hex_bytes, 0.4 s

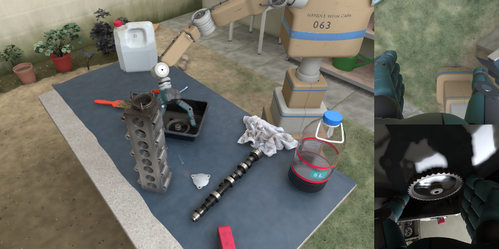R -81 864 945, 27 79 -55, 96 -19 21, 123, tips 0 -76 180, 43 73 184, 14 73 184, -14 73 184, -43 73 184. L 837 812 600, 0 100 0, -100 0 5, 156, tips 0 97 180, 43 -93 183, 14 -93 183, -14 -93 183, -43 -93 183. Camera 1613, -3 68 74, 100 4 0

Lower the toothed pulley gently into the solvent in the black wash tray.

73783E6E3800800800344800800800800800800800800800800800800800800800803805801800800800000800800800800800800800800800800800800800800800
